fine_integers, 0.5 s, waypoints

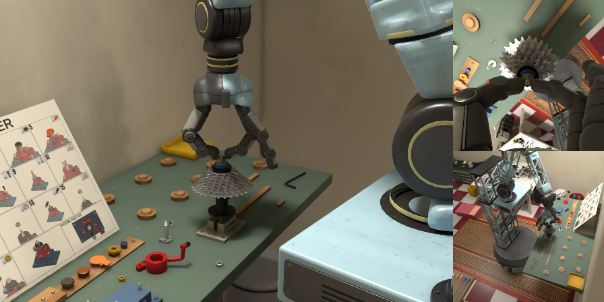R 524 -75 167, 0 0 -100, -70 -72 0, 9, tips 0 -19 158, 30 94 177, 0 14 161, -30 95 176. Camera -206 791 618, 60 -72 -36, -77 -64 0
52355,-7481,16653,-29076,11792,-23,907,0,-1857,15811,3034,9421,17669,0,1380,16066,-3034,9509,17574

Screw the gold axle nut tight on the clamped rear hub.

52353,-7482,16453,-22705,21695,1,0,0,-677,15078,3034,9484,17606,0,-600,14788,-3034,9471,17591
